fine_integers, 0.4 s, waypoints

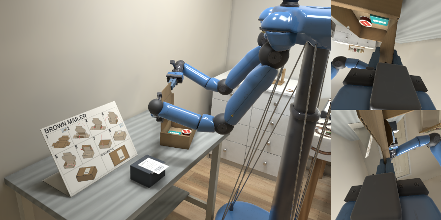R 585 -141 1071, 3 94 -34, -100 4 4, 6. L 568 36 954, 3 -82 -57, 100 3 0, 34. Base. Camera 187 1452 1590, 24 -90 -38, -96 -27 3
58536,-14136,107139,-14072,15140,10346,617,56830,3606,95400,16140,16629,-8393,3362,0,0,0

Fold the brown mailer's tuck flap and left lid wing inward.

57193,-14361,106780,-15444,12219,7478,46,56828,3602,95392,16149,16606,-8438,0,64,71,0
